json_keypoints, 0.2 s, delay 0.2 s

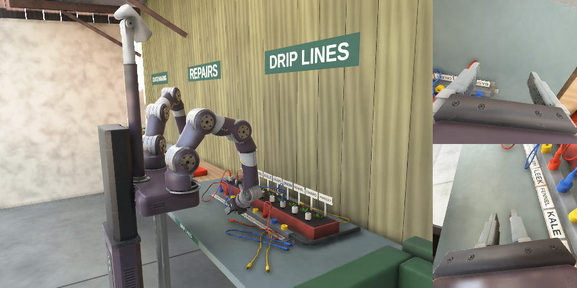R 356 -14 66, -3 79 -61, 100 2 -2, 25. L 323 433 155, 0 0 -100, 0 100 0, 94. Base. Camera -346 -1278 636, 44 88 -17, 89 -46 -4
{"right": {"points": [359.3, -109.2, 139.4, 333.1, -15.0, 66.2, 378.4, -13.9, 65.5]}, "left": {"points": [323.4, 433.6, 275.2, 323.1, 490.4, 155.1, 323.1, 376.4, 155.3]}, "base": [0.0, 0.0, 0.000]}

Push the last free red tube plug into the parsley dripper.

{"right": {"points": [395.6, -96.6, 115.1, 344.6, -13.0, 42.1, 387.9, 0.3, 41.2]}, "left": {"points": [323.1, 433.3, 275.3, 322.9, 490.2, 155.2, 322.9, 376.2, 155.3]}}
